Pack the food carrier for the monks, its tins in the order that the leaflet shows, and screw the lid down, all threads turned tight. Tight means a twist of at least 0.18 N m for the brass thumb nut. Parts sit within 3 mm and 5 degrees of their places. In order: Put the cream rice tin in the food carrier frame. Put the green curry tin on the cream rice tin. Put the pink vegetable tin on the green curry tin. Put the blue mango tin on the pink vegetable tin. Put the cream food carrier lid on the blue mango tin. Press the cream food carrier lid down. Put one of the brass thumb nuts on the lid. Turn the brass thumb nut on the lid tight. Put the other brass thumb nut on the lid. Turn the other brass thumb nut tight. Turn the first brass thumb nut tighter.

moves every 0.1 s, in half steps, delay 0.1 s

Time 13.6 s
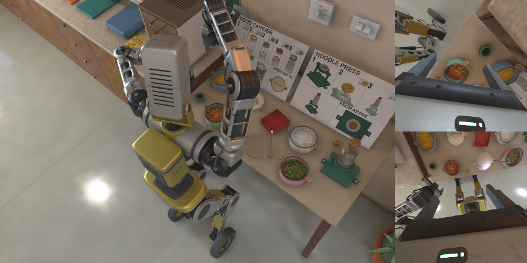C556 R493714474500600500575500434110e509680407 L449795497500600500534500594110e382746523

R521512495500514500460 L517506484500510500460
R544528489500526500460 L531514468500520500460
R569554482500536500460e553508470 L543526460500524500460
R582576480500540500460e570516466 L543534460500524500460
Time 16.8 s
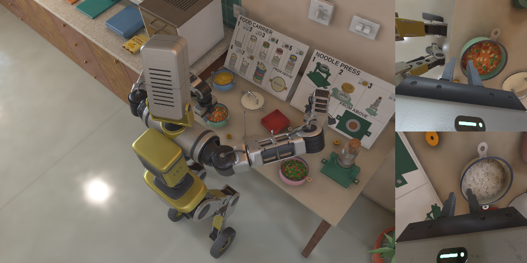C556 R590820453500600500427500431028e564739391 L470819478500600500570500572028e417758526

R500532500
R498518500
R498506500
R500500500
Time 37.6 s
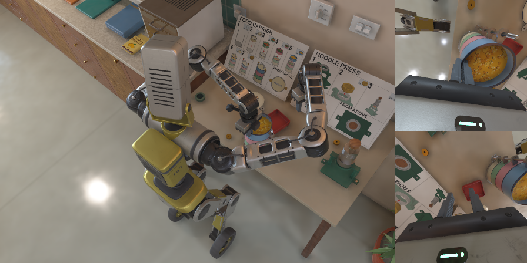C556 R574779452500600500409500459036e562727381 L516790432502600502572498570004e470726486

R449522567500494500500e494496562 L500474502
R439538582500492500500e490500575 L495452505500494500510
R434548587500490500500e487508585 L473450528500468500500
R434550589500490500500 L449460555498438500500
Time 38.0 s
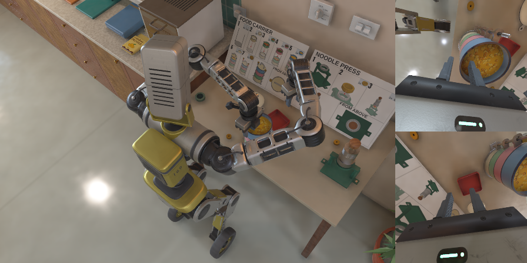C556 R564783465500600500411499455039e561726393 L516784432501600502571498571036e469723487

R434550589502492498500 L430474574498422500500
R434550589502492498500 L420484583498416500500e417466578
R434550587502492500500 L416492588498416502500e406468574
R434550587500492500500 L414494588498418502500
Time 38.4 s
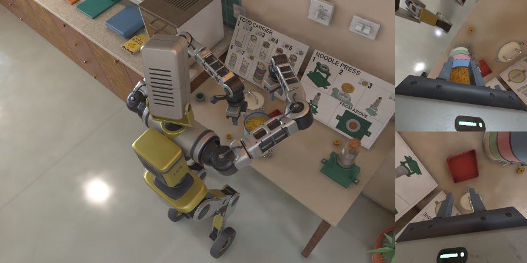C556 R551793481500600500414500450039e555730412 L504778444501600501533498594036e455716501

R434550589500490500500 L416494588498418502500
R436552585502490500500 L418496585500420502500
R444552574502492500500 L428500574500428502500
R454550562502494500500 L440504560500438502500e413496527
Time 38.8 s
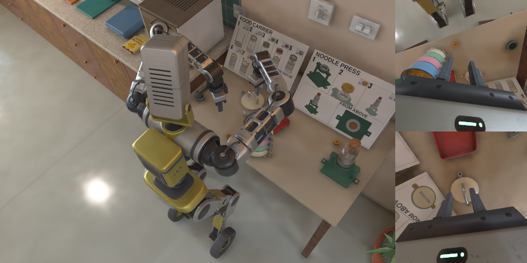C556 R535805502500600499418499443039e543738432 L484777464501600500466500594036e432712514

R474544538 L459510542500452502500
R492538515 L476512527500464502500
R502522502 L490510511500480502500
R500508500 L497504504
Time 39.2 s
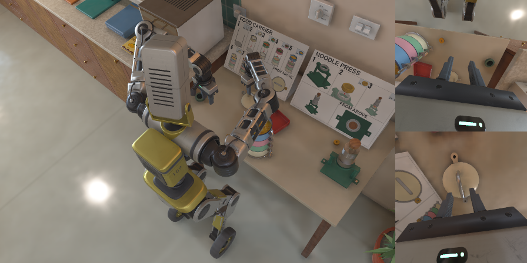C556 R528814511500600500419499441039e533746440 L474778473501600500436500577036e418712518

hold
hold
R502516500
R502532500
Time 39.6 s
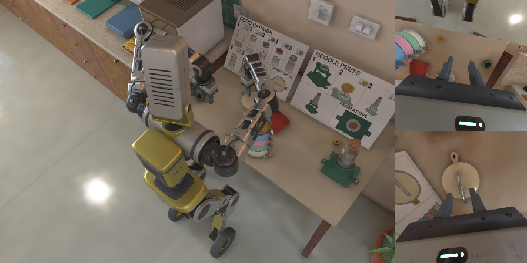C556 R528816511500600500419500441039e533747440 L474779474500600500431500573036e418713518

R500540500
R502534500
R500520498
hold
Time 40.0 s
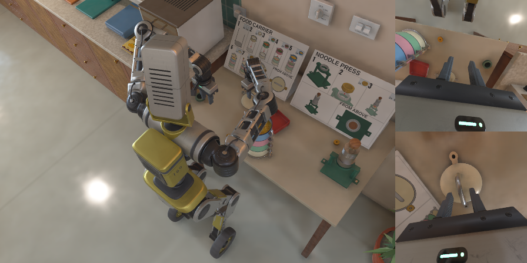C556 R528823511500600500419500441039e532751441 L474779474500600500432500573036e418713518

hold
hold
R500500502500500498461
hold
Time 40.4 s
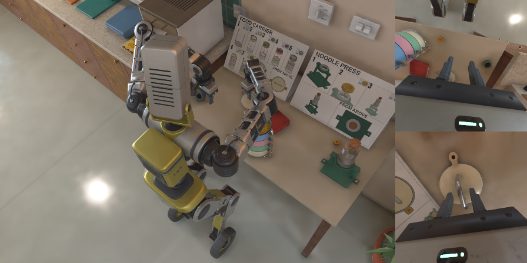C556 R528824510500600500419500441039e532751441 L474779474500600500432500573036e418713518

hold
hold
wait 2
R500472500
R500444498
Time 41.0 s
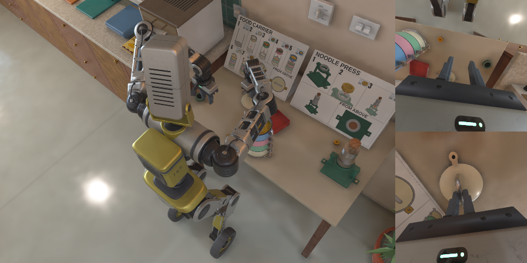C556 R528824511500600500419500441011e532751441 L474779474500600500432500573036e418713518

R501416494
R500402486
R498394473500498502500
R498400459e532432462
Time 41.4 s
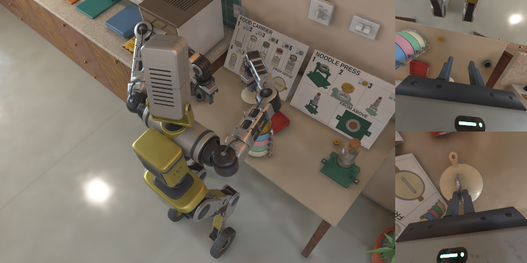C556 R528808509501600501419501441011e536742438 L474779474500600500432500573036e418713518

R498408445498496500500
R498416433498496500500
R496426422500496500500
R497434415500496502500
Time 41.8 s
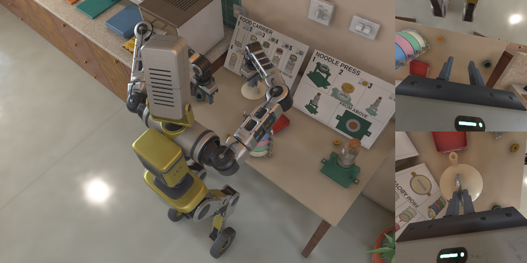C556 R528788498501600500421501439011e544728428 L474779474500600500432500573036e418713518

R496436410498494502500
R496438410498494500500
R496438410
R498440411498496500500
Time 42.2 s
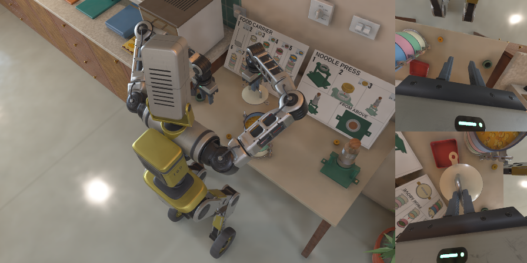C556 R527774480501600501423501436011e552719411 L474779474500600500432500573036e418713518

R496440410498494502500e514472421
R496440410500494502500
R496446406500496500500
R496460406498496500500
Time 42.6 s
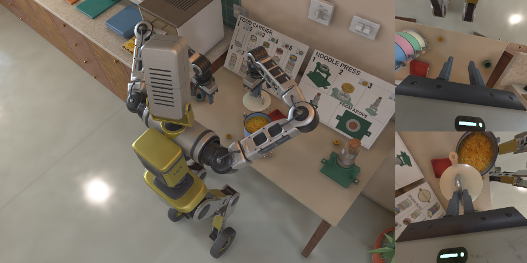C556 R527761460500600501426501433011e556714394 L474779474500600500432500573036e418713519

R496498418498496502500
R497536439498496502500
R499550465 L500500500
R500542488
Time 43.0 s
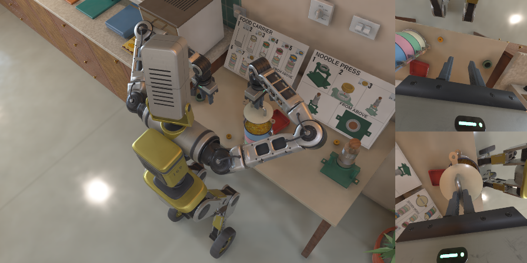C556 R527760443500600501428501431011e559716379 L474779474500600500432500573036e418713519

R500524500
R500508500
hold
hold
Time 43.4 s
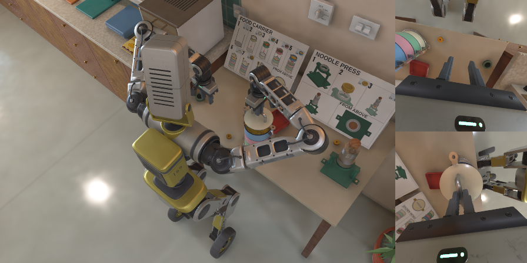C556 R527766442500600500428500431011e560719378 L474779474500600500432500573036e418713518

R500508500
R498516500e498498498
R498518500
R500516500
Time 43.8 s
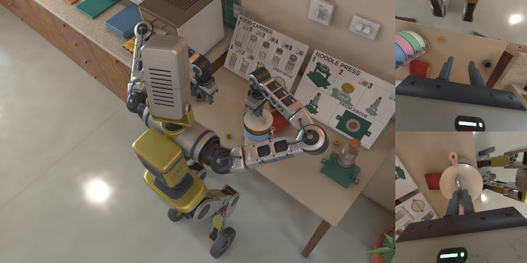C556 R526768441500600500428500431011e560719378 L474779474500600500432500573036e418713518

R500520500
R500524500
R500524500
R500522500
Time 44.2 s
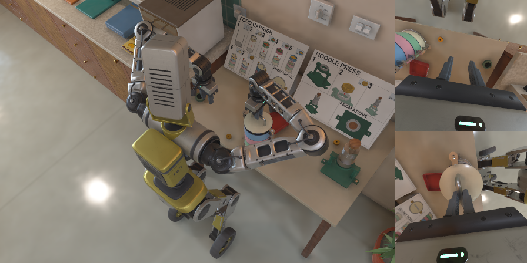C556 R526773441500600500428500431011e560720378 L474779474500600500432500573036e418713518

R500512500
hold
R500500500
hold
R500500500500500500523 L503502496500500500506
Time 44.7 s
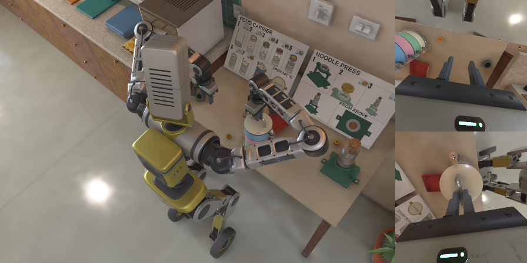C556 R526775442500600500428500431011e561722378 L474779474500600500432500573036e418713518

L519510485500504500500
R500496500 L535522471500506500500
R500472500 L542534464500506500500
R508452499500498500508 L540540466500506500500
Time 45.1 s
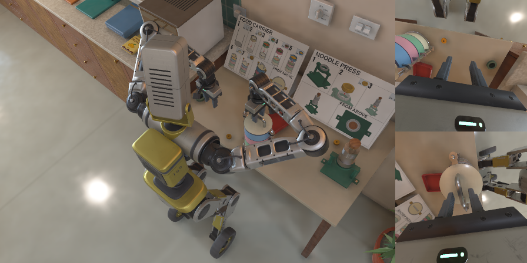C556 R526775442500600500428500431034e561721378 L477781471500600500433500575042e424713517

R545478497500484500500 L531536472500506500500
R586520495500472500500 L526534476e543506484
R606550492500468500500 L533550473500504498500
R608562494500468500500 L540574466500506498500
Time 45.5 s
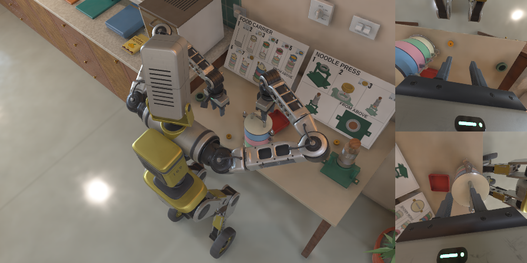C556 R538771442500600501438501422042e561724374 L485790464500600500436500577042e436715514

R619594488496468497500e507544471 L539600468500506500500
R502506500500502502500 L505496505500500502500
hold
R498504502
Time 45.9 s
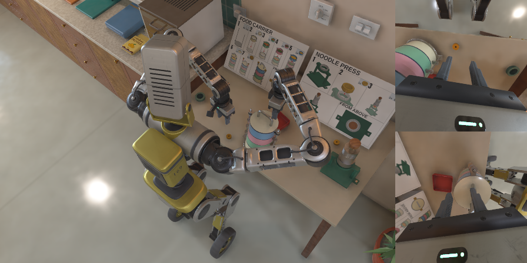C556 R545771442495600501443498418042e562726371 L490800461499600500438499579042e445721511

L498498500
hold
R502498500
R520506499500492498500 L507500495
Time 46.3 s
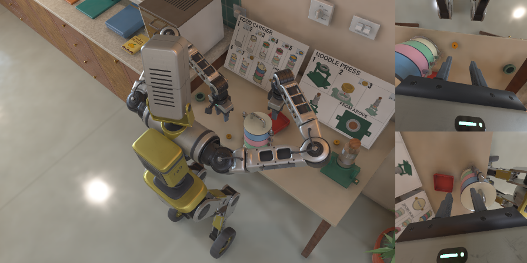C556 R545771442497600502443500418042e562727371 L488796462500600500438500578042e443719512

R547516497500482498500 L516506488500502500500
R576538495500476498500 L516514486
R594560494500474498500 L514522488500502498500
R604572492500472498500 L512542490
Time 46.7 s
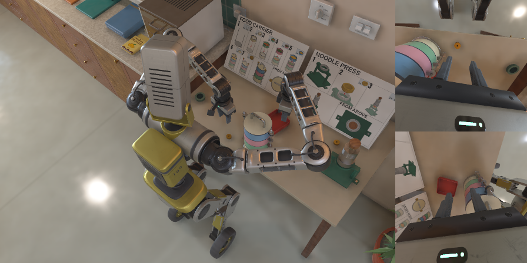C556 R557777442498600502455501411042e562730369 L491798460500600500439500579042e445720511

R606576492500472498500e504524499 L509562491500502500500e530528490
R606576492499472496500 L507570493e530532490
R606576494499470496500 L507570495e525536494
R606578494500470498500 L503570496e521538495
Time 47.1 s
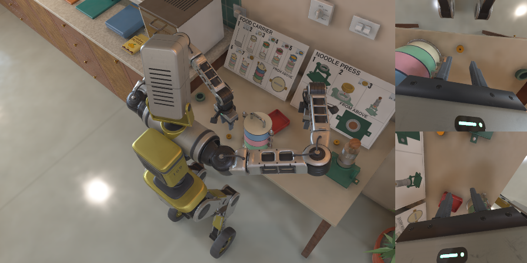C556 R577791440499600502472501404042e564736369 L493809458500600501439499580042e451725509

R606576494501472496500 L502568498e519538495
R606576494501472496500 L502558500e515534496
R604576494501472496500 L500546500e510528498
R594574496500474498500 L500528500e504518501
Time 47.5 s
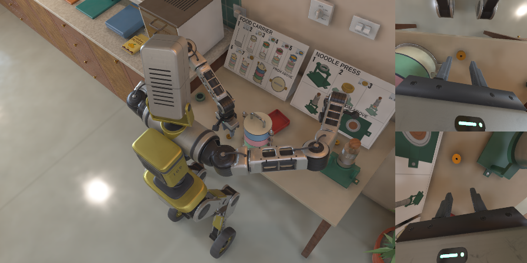C556 R603809439500600501496501400042e565742376 L494824458500600501439500580042e456733508

R581568498498476498500 L500510500e500506502
R555558500501482496500 L500502502e500498500
R526548502501490496500
R508530501
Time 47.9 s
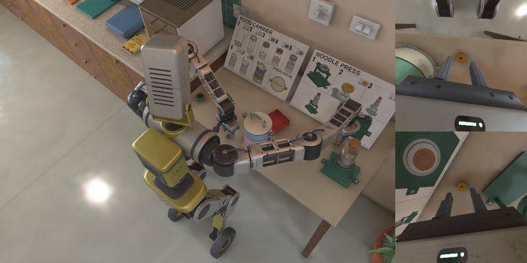C556 R617823438501600500511500401042e564751391 L494827458500600500439500580042e457736508

R502514502
hold
hold
hold
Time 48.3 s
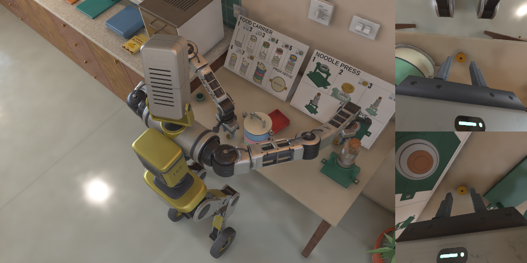C556 R618826438501600500512500401042e563754393 L494827458500600501439500580042e457735508

hold
L500514500
L500530498498502500500
L500536498
L500530500
